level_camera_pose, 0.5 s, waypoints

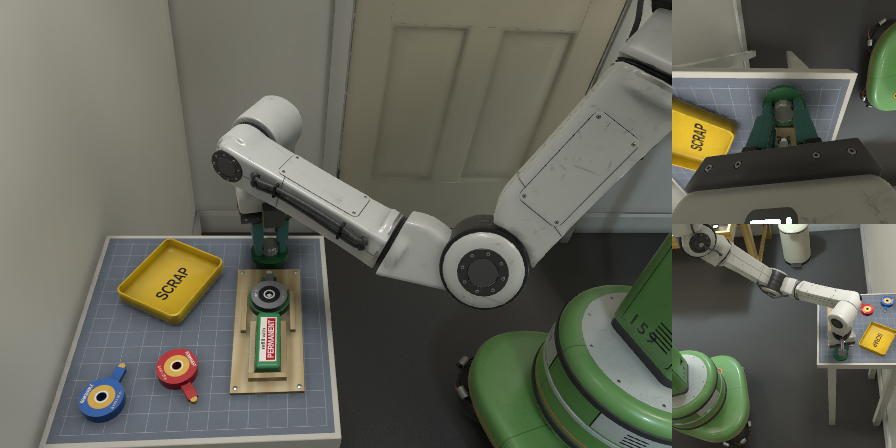R -60 647 634, 0 100 0, 96 0 27, 27. Base. Camera 674, 5 68 73, 100 -8 0
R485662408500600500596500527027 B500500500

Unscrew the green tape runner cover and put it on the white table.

R485662408500600500596500527040
